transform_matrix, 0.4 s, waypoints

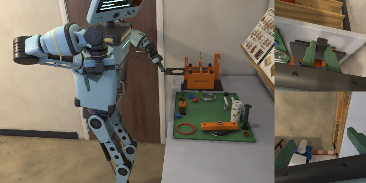R 126 -498 1234, 0 1 -100, 97 26 1, 110. L 274 540 913, 47 -2 -88, 4 100 0, 19. Base. Camera 442 -1358 1627, -18 89 -43, 98 17 -7
right matrix: -0.257 0.966 0.004 0.126 0.966 0.257 0.008 -0.498 0.007 0.006 -1.000 1.234; gripper: 0.110
left matrix: -0.884 0.038 0.466 0.274 0.033 0.999 -0.018 0.540 -0.466 -0.001 -0.885 0.913; gripper: 0.019
base: 0.000 0.000 0.000

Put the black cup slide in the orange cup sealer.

right matrix: -0.257 0.966 0.005 0.126 0.966 0.257 0.007 -0.498 0.005 0.006 -1.000 1.234
left matrix: -0.880 0.061 0.470 0.283 0.055 0.998 -0.026 0.545 -0.471 0.003 -0.882 0.914; gripper: 0.009
